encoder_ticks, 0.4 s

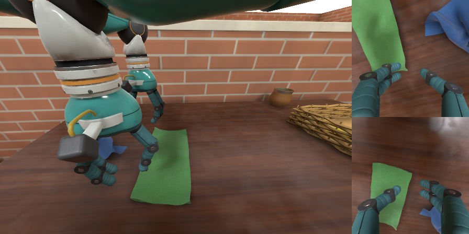R joints 94 16 -83 95 83 -83 -7, 343 90 73, 1 -4 -100, -26 97 -4, 39, tips 0 -29 146, 12 27 147, -12 27 147. L joints 90 38 -82 73 92 -77 -55, 540 95 75, -1 -4 -100, 31 95 -4, 39, tips 0 29 145, 12 -27 147, -12 -27 147. Torso joints 479. Base. Head 0 29. Camera 199 0 260, 88 0 -48, 0 -100 0
3121,2233,1107,3127,2998,1100,1969,39,0,-29,146,12,27,147,-12,27,147,3070,2480,1113,2879,3099,1173,1422,39,0,29,145,12,-27,147,-12,-27,147,479,0,0,2048,2048,2374

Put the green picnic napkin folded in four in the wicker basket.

3126,2300,1099,3192,3008,1119,1796,42,0,-30,146,12,29,147,-12,29,147,3077,2489,1113,2911,3092,1161,1289,42,0,30,145,12,-29,147,-12,-29,147,479,0,0,2048,2048,2374
